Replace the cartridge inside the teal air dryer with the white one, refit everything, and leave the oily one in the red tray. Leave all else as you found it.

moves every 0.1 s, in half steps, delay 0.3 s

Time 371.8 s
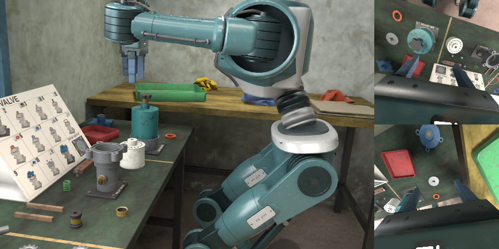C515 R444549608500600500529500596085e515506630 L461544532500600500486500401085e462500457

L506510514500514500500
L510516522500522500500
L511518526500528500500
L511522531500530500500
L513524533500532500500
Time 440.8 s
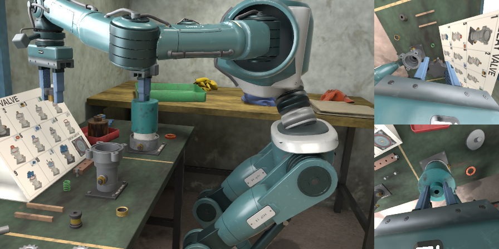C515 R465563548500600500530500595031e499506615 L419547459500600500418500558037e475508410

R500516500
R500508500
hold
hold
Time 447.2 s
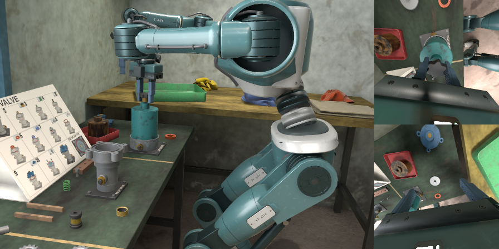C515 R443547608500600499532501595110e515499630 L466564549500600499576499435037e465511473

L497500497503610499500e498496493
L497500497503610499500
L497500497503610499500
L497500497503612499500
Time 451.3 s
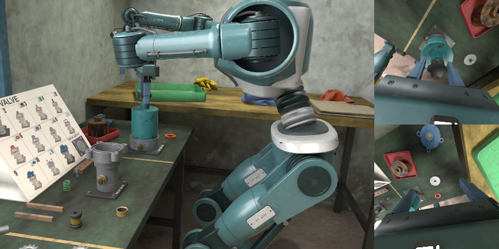C515 R443547608500600500532501595110e515499630 L466564548500600500461500592050e465515472

L500500500500480500500
hold
L501500498500506500500
L501500498500544500500
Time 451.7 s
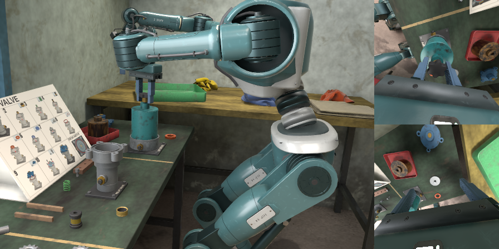C515 R443547608500600500532500595110e515499630 L466564548500600500418500558038e465516473

L501500498500586500500
L501500498500608500500
L503500499500612500500e498486499
L503500497500612500500
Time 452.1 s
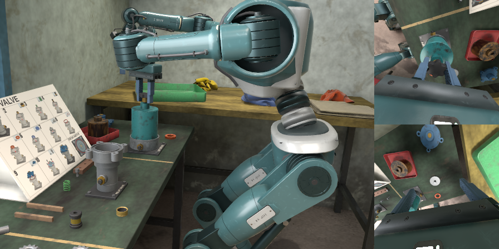C515 R443547608500600500532501595110e515499630 L466564548500600500424500565037e465516473

L503500497500614500500
L503500497502614501500
L503500497502614501500
L502500494502612501500
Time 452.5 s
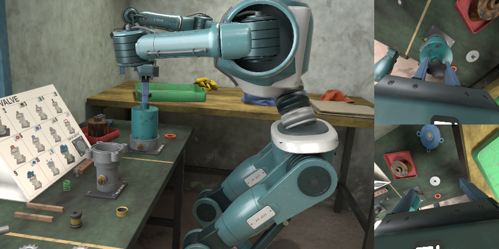C515 R443547608500600499532501595110e515499630 L466564549500600500492500600037e465514473

L502500494502612501500e497488497
L502500494502614501500
L502500494502614501500
L500500492502612501500
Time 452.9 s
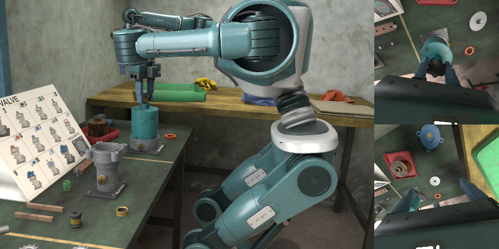C515 R443547608500600499532501595110e515499630 L466564549500600500567500574037e465514473

L500500492502612501500
L500500492502614501500
L498500493501614503500e497490495
L498500493501612503500
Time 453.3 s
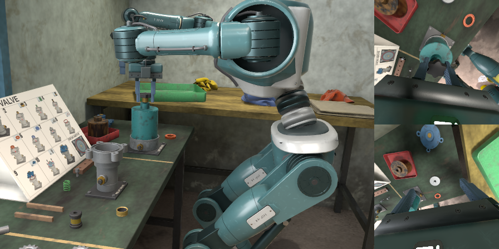C515 R443547608500600499532501595110e515499630 L466564549500600500600500503037e465512473

L498500493502612501500
L496500492502612501500
L495500494502612501500
L495500494502612501500e498494493
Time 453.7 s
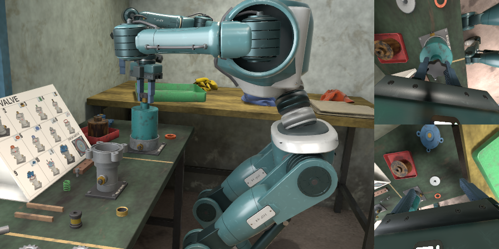C515 R443547608500600499532501595110e515499630 L466564549500600499577499437037e465511473

L495500496504612501500
L495500496504614501500
L497500497502614501500
L496500499502612501500e498494493
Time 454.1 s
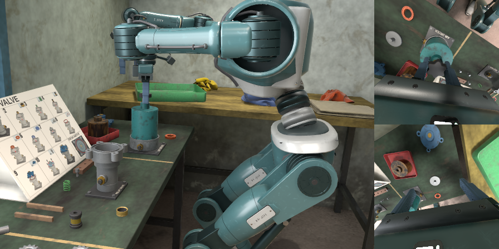C515 R443547608500600499532501595110e515499630 L466564548500600499498499400037e465510473

L496500499503604499500
L498500499503568499500
L498500499
hold
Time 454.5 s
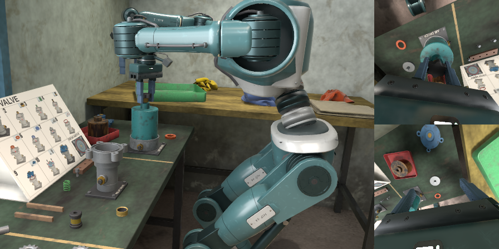C515 R443547608500600500532500595110e515499630 L466564548500600499426499433037e464509473

hold
L498500499503500499513
L498500499503498499500
hold
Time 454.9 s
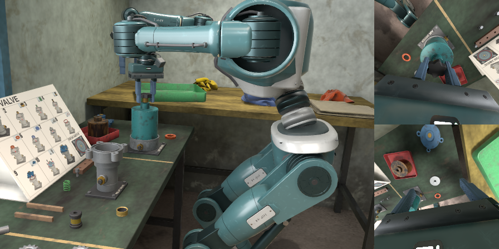C515 R443547608500600500532501595110e515499630 L466564548500600499409499458037e464509473

L502500501501490498500
L502500501500452500500
L500500500500412500500e500500500
L500500500500392500500
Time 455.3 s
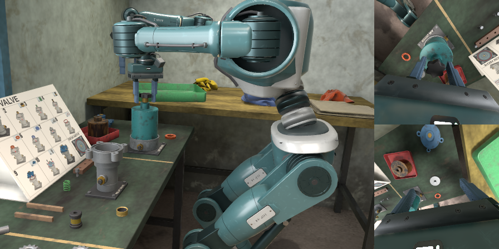C515 R443547608500600500532500595110e515499630 L466564548500600500410500457050e464509472

L500500500500388500500
L500500500500386500500e500504500
L500500500500386500500
L498500499500388500500e500500500
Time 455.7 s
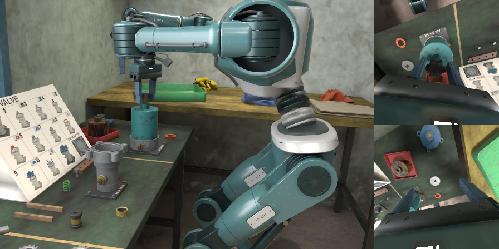C515 R443547608500600500532501595110e515499630 L466564548500600500445500417050e464510472

L500500500501386498500
L500500500501386498500
L500500500498388499500e501504503
L500500500498388499500
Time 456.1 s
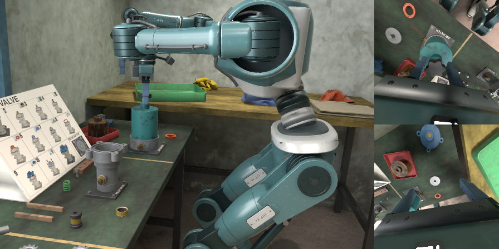C515 R443547608500600500532500595110e515499630 L466564548500600500523500403050e464511472

L500500500500386500500e500502500
L500500500501386498500
L500500500501388498500e499498502
L500500500500388500500
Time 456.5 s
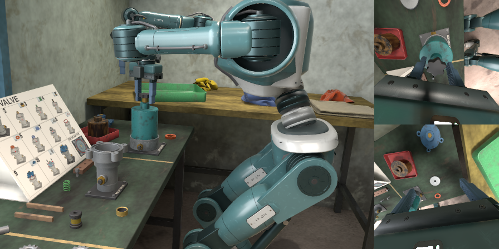C515 R443547608500600500532501595110e515499630 L466564548500600500582500443050e465512472

L500500500500388500500
L500500500501386498500
L500500500499386497500
L500500500498388499500e501504503
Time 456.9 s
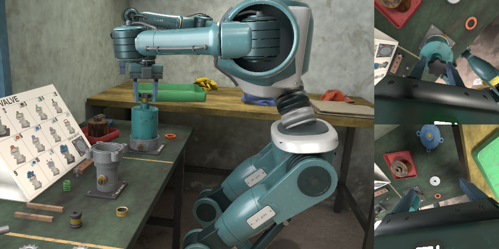C515 R443547608500600500532500595110e515499630 L466564548500600500595500531050e464512472

L500500500500388500500
L500500500500388500500
L500500500501386498500e501508498
L500500500500386500500
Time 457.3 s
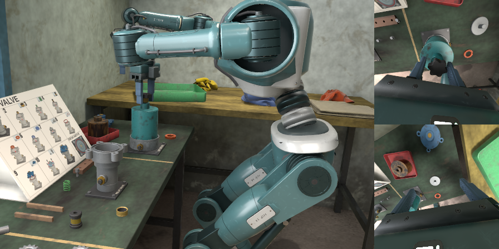C515 R443547608500600500532500595110e515499630 L466564548500600500541500591050e465514472

L500500500500390500500
L500500500500404500500e501506503
L500500500500424500482
L500500500500454500500
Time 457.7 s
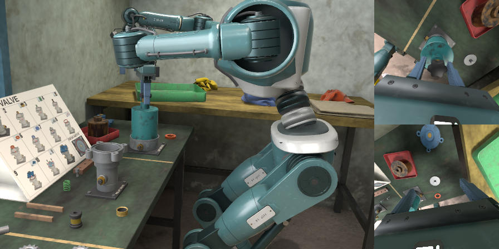C515 R443547608500600500532500595110e515499630 L466564548500600500471500596050e465515472

L500500500501482498500
L503500499499494497500
L501500498498504499500
L501500498500544500500
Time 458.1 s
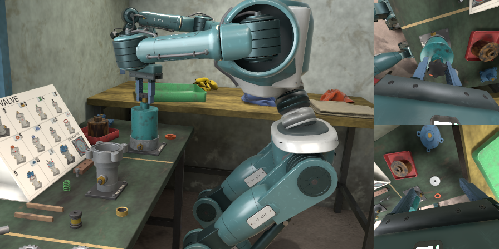C515 R443547608500600500532500595110e515499630 L466564548500600500419500559041e465517472

L501500498500586500500
L503500499500608500500e497484501
L503500499500614500500
L503500497499614502500
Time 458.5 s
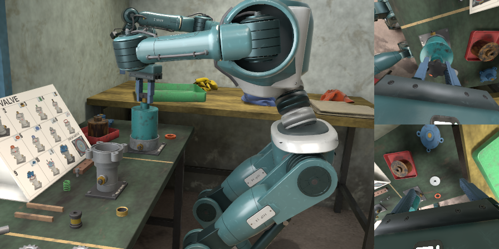C515 R443547608500600500532501595110e515499630 L466564548500600500424500565037e465517472

L503500497499614502500
L503500497499614502500
L504500495499614502500
L504500495499614502500e497486495
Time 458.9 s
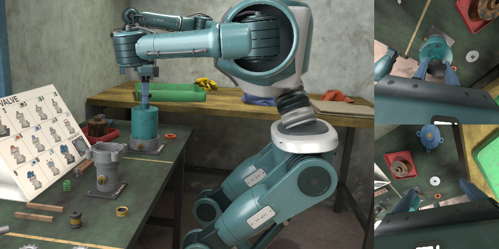C515 R443547608500600499532501595110e515499630 L466564549500600500492500600037e465515473

L502500494501614503500
L502500494501614503500
L502500494501614503500
L500500492499614502500
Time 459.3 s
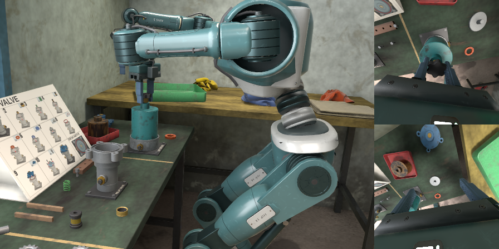C515 R443547608500600499532501595110e515499630 L466564549500600500567500575037e465513473

L500500492501614503500
L500500494501614503500e497488495
L498500493501614503500
L498500493501612503500
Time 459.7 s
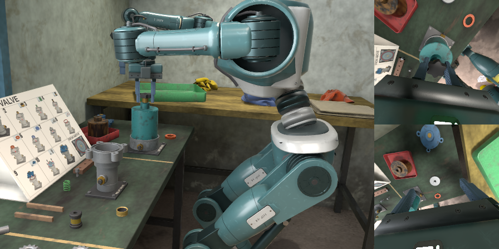C515 R443547608500600499532501595110e515499630 L466564549501600500600499503037e465512473

L498500493501612503500
L498500493503612503500
L497500495504614501500
L497500495504614501500e497492491
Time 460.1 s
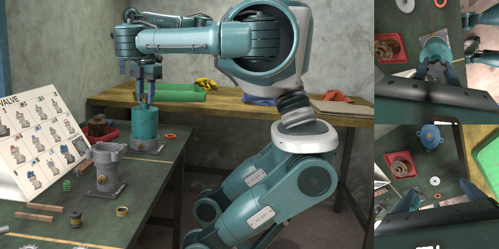C515 R443547608500600499532501595110e515499630 L466564549501600499571499429037e465511473

L497500497504612501500
L497500497504612501500
L497500497504612499500
L496500499504612499500
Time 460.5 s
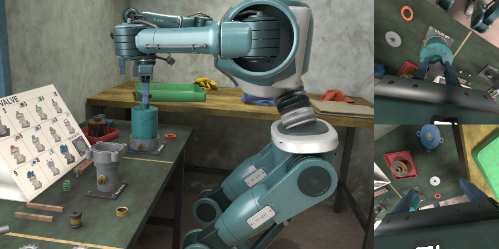C515 R443547608500600499532501595110e515499630 L466564548500600498497498400037e465510473

L498500499504606499500
L498500499503568499500e498494493
L498500499503528499500
hold
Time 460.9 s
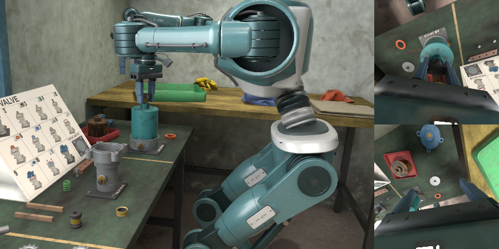C515 R443547608500600500532501595110e515499630 L466564548499600498426499433037e465510473

hold
L498500499503498499513
hold
L500500500503498499500
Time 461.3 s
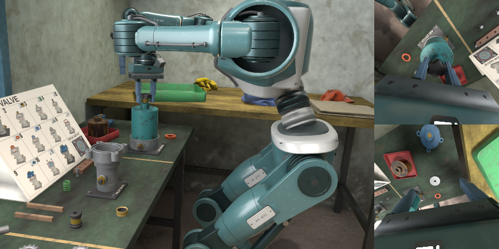C515 R443547608500600500532501595110e515499630 L466564548499600499409499458037e464509473

L502500501501490498500
L500500500501452498500
L500500500500412500500
L500500500500392500500
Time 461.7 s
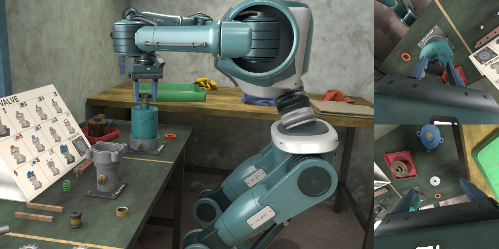C515 R443547608500600500532500595110e515499630 L466564548500600500410500457050e464509472

L502500501500388500500e500498500
L500500500501386498500
L500500500501386498500
L500500500499386497500
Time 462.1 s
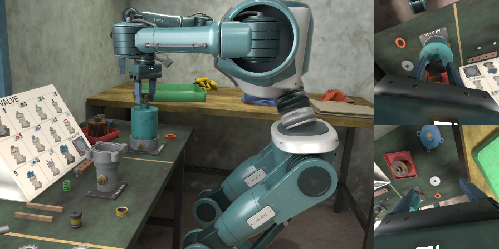C515 R443547608500600500532500595110e515499630 L466564548500600500444500417050e464510472

L500500500498388499500e501498504
L500500500498386499500
L500500500500386500500
L500500500500386500500
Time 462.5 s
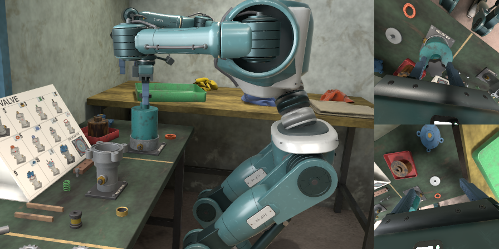C515 R443547608500600500532500595110e515499630 L466564548500600500524500403050e464511472

L498500499500388500500
L500500500499388497500e501504498
L500500500501386498500
L500500500500386500500
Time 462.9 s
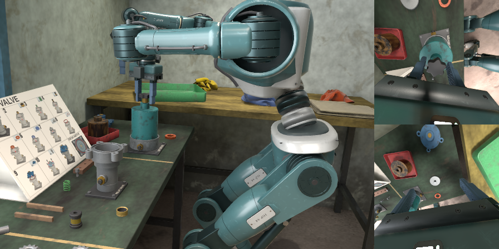C515 R443547608500600500532500595110e515499630 L466564548500600500582500443050e464512472

L500500500498386499500e501504503
L500500500498388499500
L500500500500388500500
L500502500500388500500e500504500
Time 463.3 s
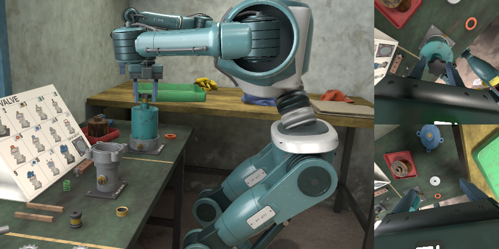C515 R443547608500600500532500595110e515499630 L466564548500600500595500532050e465513472

L500500500501386498500
L500500500501386498500
L500500500500388500500
L500500500500388500500e501504498
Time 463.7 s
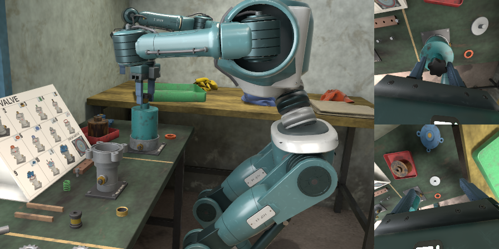C515 R443547608500600500532500595110e515499630 L466565548500600500541500591050e465514472

L500500500500390500500
L500500500500404500500
L500500500501422498479
L500500500500454500500
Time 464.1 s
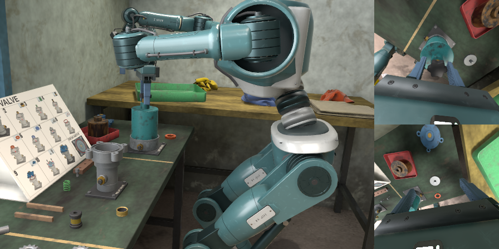C515 R443547608500600500532501595110e515499630 L466564548500600500461500592050e465516472

L500500500500482500500
hold
hold
hold
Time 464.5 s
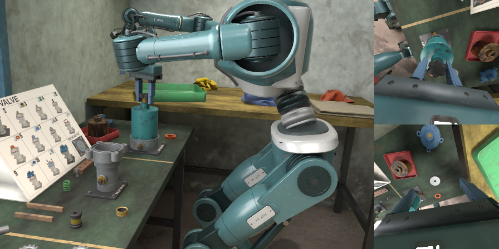C515 R443547608500600500532500595110e515499630 L466564548500600500418500557039e465517472

hold
L503500499500546500500e498490499
L503500499500592500500
L503500499500612500500
L503500499500612500500
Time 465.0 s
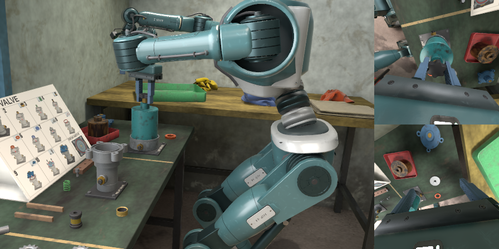C515 R443547608500600500532500595110e515499630 L466564548500600500419500558037e465517472

L504500499500614500500
L505500497499614502500e498488499
L505500497499614502500
L504500495501614503500
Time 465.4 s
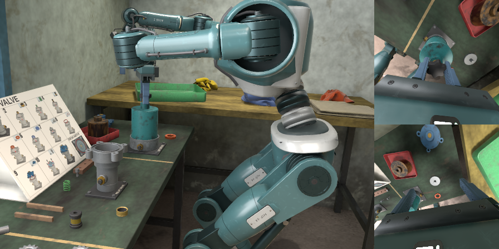C515 R443547608500600499532501595110e515499630 L465564548500600500483500599037e465515473

L504500495501616503500
L504500495501616503500
L504500493501614503500e497488491
L502500492502614501500e496486492
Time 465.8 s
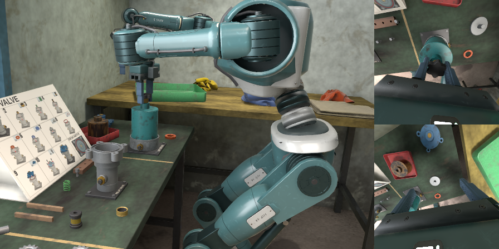C515 R443547608500600499532501595110e515499630 L466565549501600500560500580037e465514473

L502500492502614501500
L500500492504614501500
L500500492504614501500
L499500491504614501500
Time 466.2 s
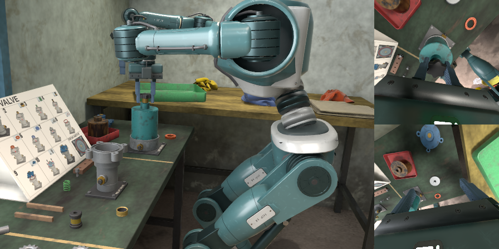C515 R443547608500600499532501595110e515499630 L466565549500600499599500511037e465512473

L498500493502614501500
L498500493502612501500e497494489
L498500493504612501500
L495500494503614499500
